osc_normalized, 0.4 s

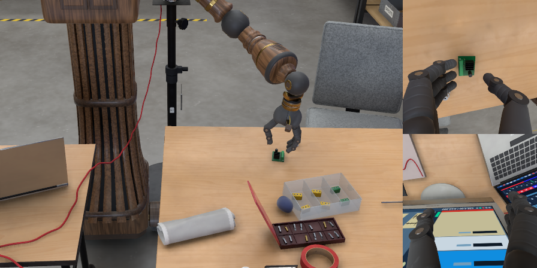R 661 -452 236, 0 0 -100, 0 100 0, 126, tips 0 -75 145, 23 74 147, 0 74 147, -23 74 147. L 446 640 66, -3 -11 -99, -26 -96 12, 48, tips 0 34 145, 23 -32 146, 0 -32 147, -23 -32 147. Camera 1901 248 1085, -83 7 -56, 7 100 3

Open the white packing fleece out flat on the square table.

[0.000, 0.000, 0.000, 0.000, 0.000, 0.000, -1.00, 0.000, 0.000, 0.000, 0.000, 0.000, 0.000, 0.000, 0.000, 0.000, 0.000, 0.000, 0.000, 0.232, -0.326, 0.167, 0.084, -0.163, -0.234, 0.39, 0.000, -0.033, 0.000, 0.000, 0.021, 0.000, 0.000, 0.028, 0.001, 0.000, 0.023, 0.000]
